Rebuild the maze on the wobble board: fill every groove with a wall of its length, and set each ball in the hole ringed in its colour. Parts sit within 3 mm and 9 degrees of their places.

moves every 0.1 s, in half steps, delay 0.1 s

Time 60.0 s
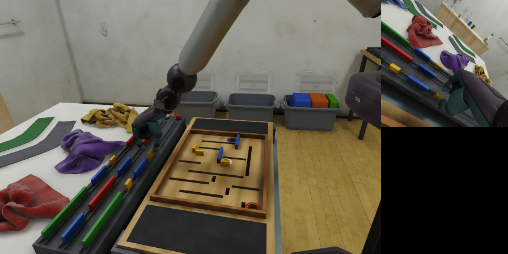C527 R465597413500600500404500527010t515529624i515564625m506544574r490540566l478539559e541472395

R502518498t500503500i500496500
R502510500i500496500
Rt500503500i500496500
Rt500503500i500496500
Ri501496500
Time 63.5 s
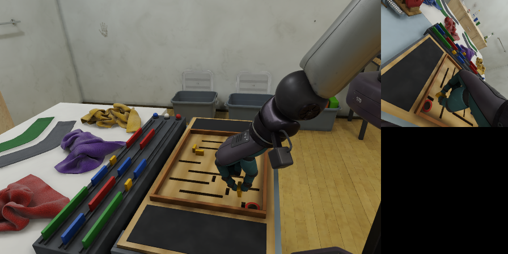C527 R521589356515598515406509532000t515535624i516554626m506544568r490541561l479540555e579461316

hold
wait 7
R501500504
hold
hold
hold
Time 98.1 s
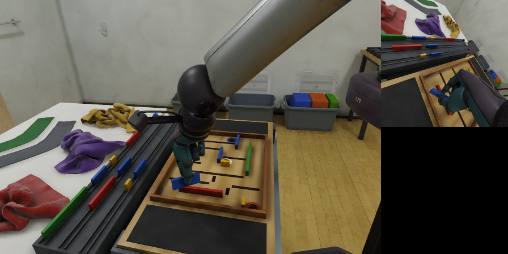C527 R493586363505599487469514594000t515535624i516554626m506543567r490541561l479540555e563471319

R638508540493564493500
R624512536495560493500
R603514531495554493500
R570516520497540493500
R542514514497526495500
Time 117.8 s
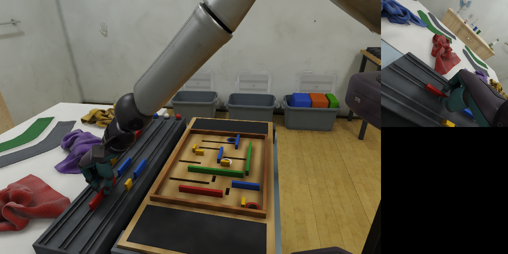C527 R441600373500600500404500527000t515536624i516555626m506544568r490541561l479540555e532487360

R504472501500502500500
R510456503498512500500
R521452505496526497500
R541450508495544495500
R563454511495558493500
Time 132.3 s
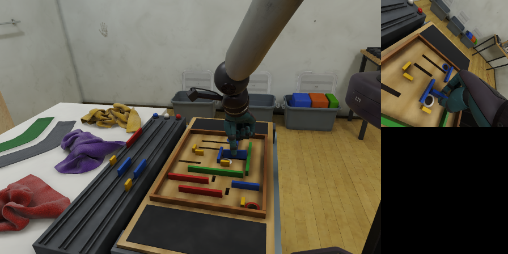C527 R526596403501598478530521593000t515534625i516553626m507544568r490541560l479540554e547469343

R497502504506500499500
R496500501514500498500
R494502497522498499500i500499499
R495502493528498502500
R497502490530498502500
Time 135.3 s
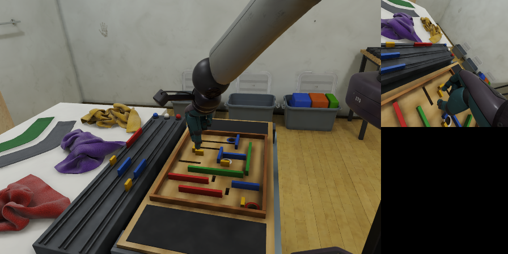C527 R496586401501600501472499596012t515528624i515566626m506544574r491540566l479539559e552474329

R369502497498426502500
R369506497498426502500
R369512495498426502500
R371520496498428500500
R377526496498428500500
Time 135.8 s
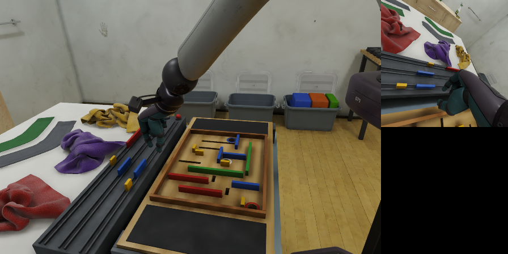C527 R468588400501600501427500568012t515528624i515566626m506544574r491540566l479539559e543471348

R393532497498432502500
R415536498497440504500
R447532500497454504500
R474526500498470502500
hold
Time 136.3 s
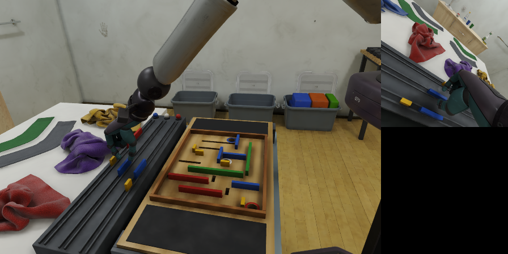C527 R449594400500600501405500531012t515528624i515566626m506544574r491540566l479539559e535477378

hold
R502502498
hold
hold
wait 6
R502510500t500505500i500493500
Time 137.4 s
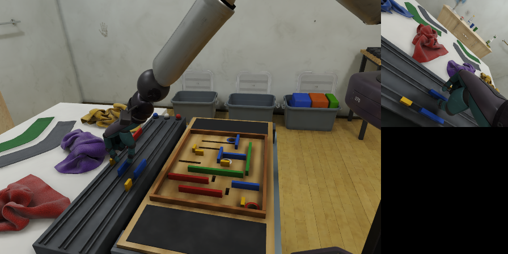C527 R448596399500600500404500527012t515528624i515566626m506544574r491540566l479539559e535479384

R502522500
R502526500i501493499
R500520500t500504500i501493499
Rt500504500i501494500
R502504500t500504500
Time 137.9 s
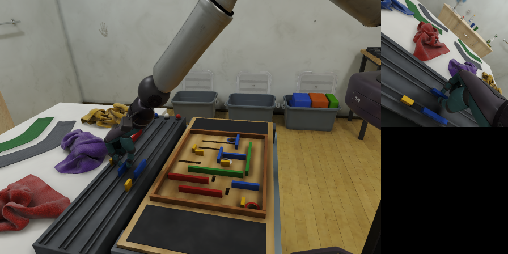C527 R448600399500600500404500527001t515534624i516556625m506544574r491540566l479539559e533482383

Rt500501500i500499500
Rt501504499i501495498m500500498r499500499l500501499
Rm500500497r500500497l500500498
Rt500506499i501493498m500500497r500500497l500500497
Rm500500497r500500497
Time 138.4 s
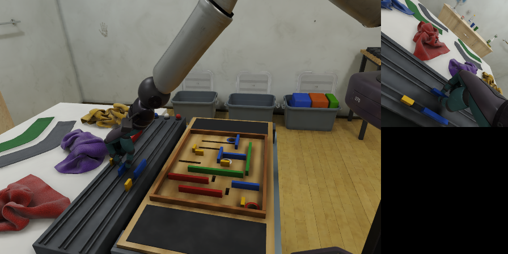C527 R448600399500600500404500527000t515535624i516555626m506544572r490540564l479539558e533482383

Rm500500497l500501498
Rm500500497r500501498
hold
hold
R502486500
R502472500
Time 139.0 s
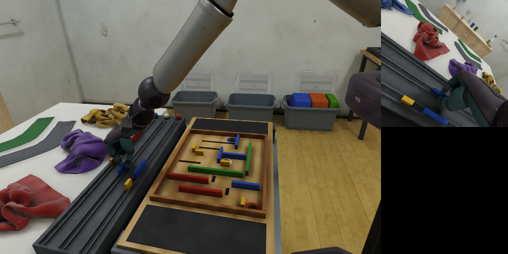C527 R448600399500600500404500527000t515536625i516555626m507544568r490541561l479540555e533482383

R506458501500510500500
R516454502498524498500
R534452503497544495500
R552454503495560493500
R568458506495570493500t501506498m500500499r499501499l500500499e523470396
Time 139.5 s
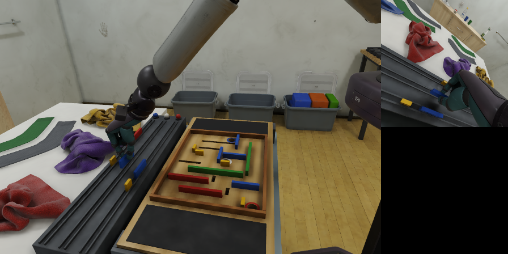C527 R452592400502600498409502542000t515536625i516555626m507544568r490541561l479540555e535476377

R576466507493574493500e524478402
R582476508493574493500e522486414
R584484508493574491500e521492424
R584490508495574491500e517496438
R584494508495574491500e515500450
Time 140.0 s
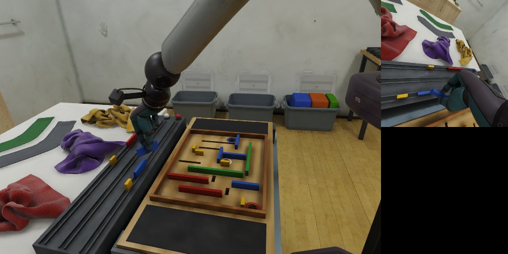C527 R468586400504600491443510581000t515536625i516555626m507544567r490542560l478540554e540471357

R586496508495574491500e512502459
R588500509493574491500e509504469
R586504508493572491500
R584510508493572491500
R574514509493568491500
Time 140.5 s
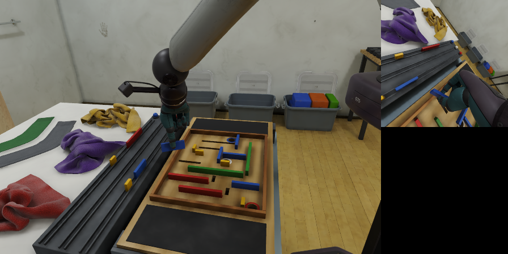C527 R485586402503599484493516599000t515536625i516555626m507544567r490542560l478540554e543471349

R560516507493562491500
R540516506495546493500
R522514503497530495500
hold
hold
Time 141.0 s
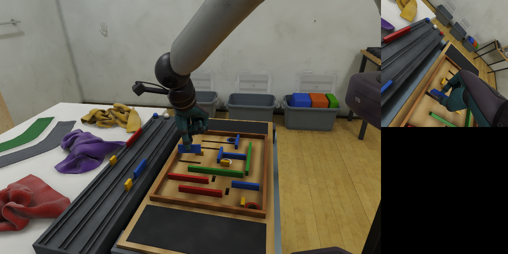C527 R495590402501598480530519594000t515536625i516555626m507544567r490542560l478540554e542473348

R504500501
hold
hold
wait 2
R498516498494502501500
R499534494488502502500
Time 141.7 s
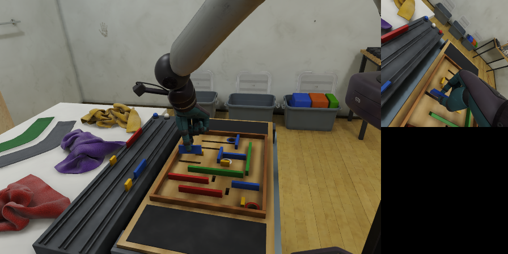C527 R495590402501598480531519593000t515536625i516555626m507544567r490542560l478540554e542474348

R499540494488502502500
R502530498
R502516500
R503508505500500502500
R503504507
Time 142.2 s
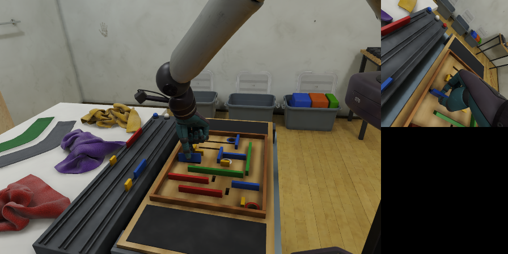C527 R495596401500597474531525592000t515536625i516555626m507544567r490542560l478540554e539476352

R501502508
R499502506506500499500
R496502501512500498500
R495500495522500499500t502506498
R495500491528500502500
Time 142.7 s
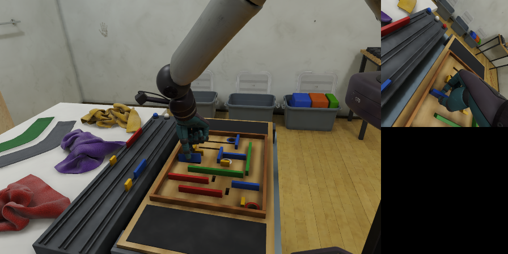C527 R494597402500597477531522592000t515536625i516554626m507544567r490542560l478540554e539478350

R497502490530498502500
R499504490528498502500
R503506494520498501500
R505506497512500502500
hold
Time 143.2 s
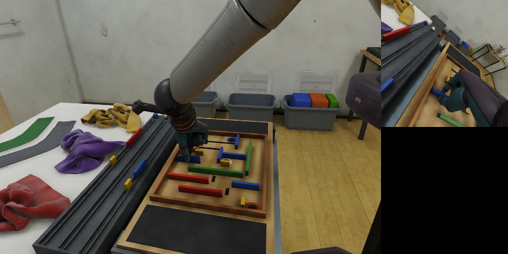C527 R494598401500600496531504595000t515536624i516555626m507544567r490542560l478540554e540485337

hold
hold
hold
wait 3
Rt501503499i501497499
R502498500t499500500i500499500
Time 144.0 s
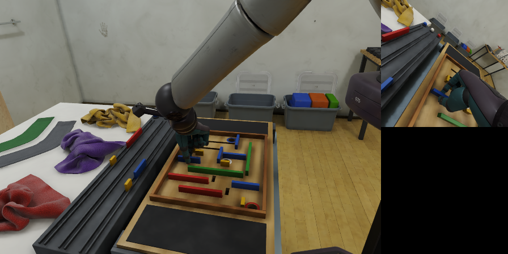C527 R494598401499600498531502595000t515536624i516555626m507544567r490542560l478540554e541486336

R502494500t500498500i500502500
R502492500t500496500i499504500
R502480502t501491500i499512499m500500502r500500502l500500501
R500470502500498500500t500493500i499510499l501499502
R490460503500488500500t500497500i499506500m500500502r500500502l501499504
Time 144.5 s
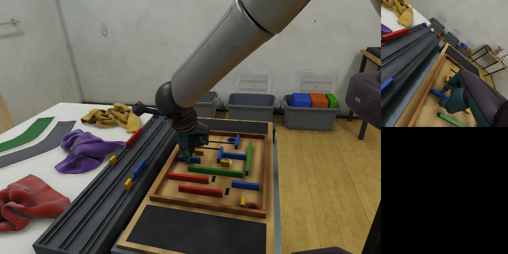C527 R494597401499600498531502595006t515531624i516560626m507544568r490541560l478540554e541485335

R477456505500474500500m500500502r500500502
R452458507500456500500t500501500m500500502r500500502
R430462510500442500500m500500502r500500502l500500502
R413472512500432502500m500500502
R405480515500428502500m500500502r500499501
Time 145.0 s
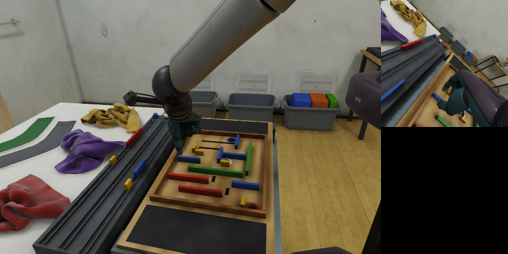C527 R487589401500600498510502599012t515528624i515566626m507544571r490541564l479539559e543479337

R403488514502426502500m499500502r500499501
R403492514502426502500m499500502
R401496514502426502500
R401500514500426502500m500500501r500500501
R403506514500426502500
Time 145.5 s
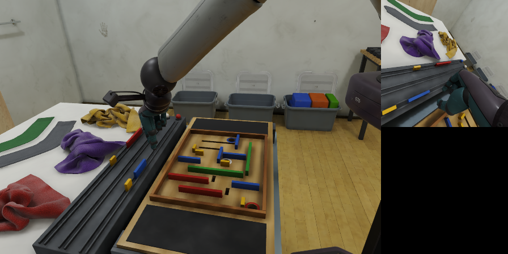C527 R467586404501600499458502591012t515528624i515566626m506543574r490540565l478539560e540477348

R403514512500426502500
R405522513500426502500
R409528511500428502500
R426534511499432504500
R444536510499438504500
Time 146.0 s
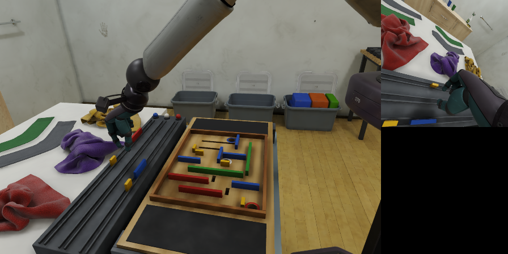C527 R446590406502600500417502556012t515528624i515566626m506543574r490540566l478539560e534480372

R467530507499454504500
R483520504500470502500
R496512501
hold
hold
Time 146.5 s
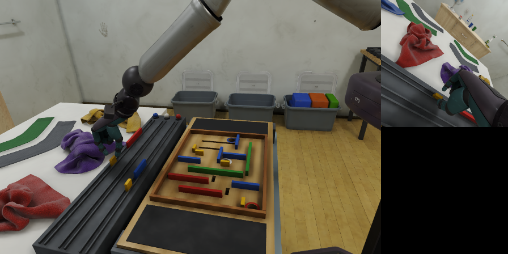C527 R438595408500600501404500527012t515528624i515566626m506543574r490540566l478539560e533487392

R502500498498500502500
hold
hold
R502498500
hold
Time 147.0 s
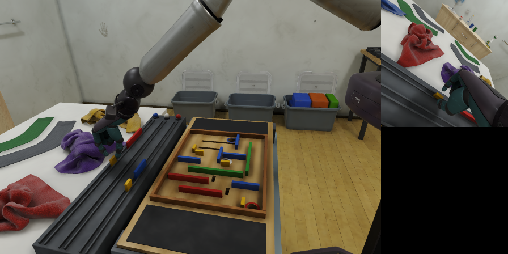C527 R438596408500600500404500527012t515528624i515566626m506543574r490540566l478539560e533487393

hold
R500508500t500505500i501493500
R500520498502500500500
R500524498t500505500i501493500
R502520498t500505500i501493500
Rt500505500i501493500
Rt500505500i501493499
